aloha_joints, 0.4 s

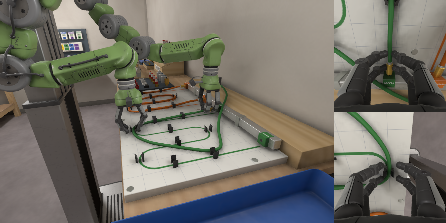R joints -3 -59 24 135 132 125 -41, 175 -212 -17, 0 -7 -100, -100 1 0, 26, tips 18 -21 147, 18 21 146, -18 21 146, -18 -24 147. L joints -40 41 5 51 139 121 89, 505 -168 -7, -1 0 -100, 0 100 0, 5, tips 19 9 146, 18 -12 146, -18 -13 145, -18 11 145. Torso joints 784. Base. Camera 150 -815 299, 24 89 -40, 96 -27 -3
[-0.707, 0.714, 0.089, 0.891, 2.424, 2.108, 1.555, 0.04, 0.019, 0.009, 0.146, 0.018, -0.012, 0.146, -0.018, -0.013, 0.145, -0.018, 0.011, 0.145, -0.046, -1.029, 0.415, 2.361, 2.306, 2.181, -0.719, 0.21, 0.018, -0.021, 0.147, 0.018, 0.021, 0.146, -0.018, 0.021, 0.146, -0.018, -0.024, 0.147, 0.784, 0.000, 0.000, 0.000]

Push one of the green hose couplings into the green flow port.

[-0.686, 0.795, 0.046, 0.810, 2.462, 2.033, 1.577, 0.00, 0.019, -0.033, 0.110, 0.018, 0.044, 0.089, -0.018, 0.041, 0.093, -0.018, -0.043, 0.092, -0.044, -1.025, 0.420, 2.354, 2.301, 2.189, -0.727, 0.20, 0.018, -0.021, 0.147, 0.018, 0.022, 0.146, -0.018, 0.022, 0.147, -0.018, -0.019, 0.146, 0.784, 0.000, 0.000, 0.000]
